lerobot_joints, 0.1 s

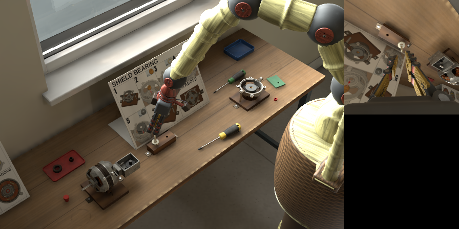R joints -18 32 41 81 15 10 -23, 645 208 132, 26 13 -96, -44 90 0, 24. Torso joints 405. Base. Camera -206 1173 1493, 44 -55 -71, -78 -62 0
{"j1.pos": -17.6, "j2.pos": 31.7, "j3.pos": 40.8, "j4.pos": 81.2, "j5.pos": 14.8, "j6.pos": 9.6, "j7.pos": -22.9, "grip.pos": 18, "t1.pos": 404.6, "forward.pos": 0.0, "left.pos": 0.0, "turn_left.pos": 0.0}

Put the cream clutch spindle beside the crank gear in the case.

{"j1.pos": -17.7, "j2.pos": 32.8, "j3.pos": 41.2, "j4.pos": 80.3, "j5.pos": 15.2, "j6.pos": 9.1, "j7.pos": -23.3, "grip.pos": 18, "t1.pos": 404.6, "forward.pos": 0.0, "left.pos": 0.0, "turn_left.pos": 0.0}
